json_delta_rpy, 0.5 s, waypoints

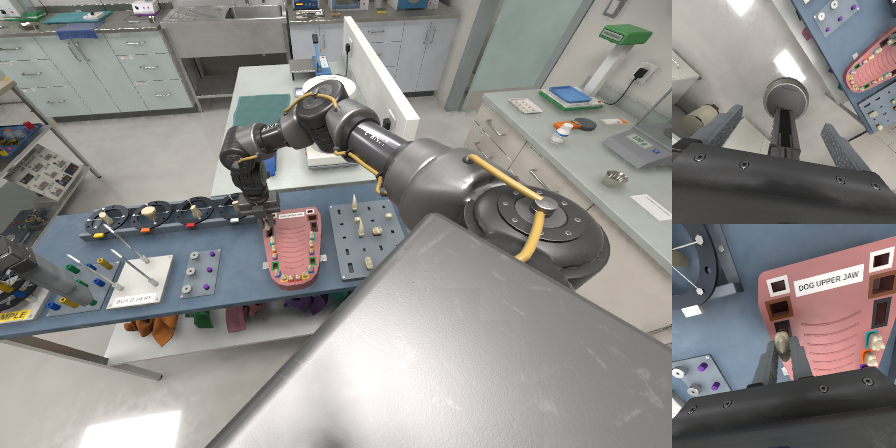R 611 -270 77, 0 0 -100, -62 -79 0, 18. L 371 113 463, 0 0 -100, 0 -100 0, 110. Base. Head -47 52. Camera 102 -54 714, 43 -45 -78, -73 -69 0

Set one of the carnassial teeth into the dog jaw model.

{"right": {"position": {"x": 0.2, "y": -0.6, "z": -24.2}, "grip": 0.00}, "left": {"position": {"x": 0.0, "y": -0.4, "z": 0.0}}, "base": {"forward": 0.1, "left": 0.0, "turn_left": 0.0}}
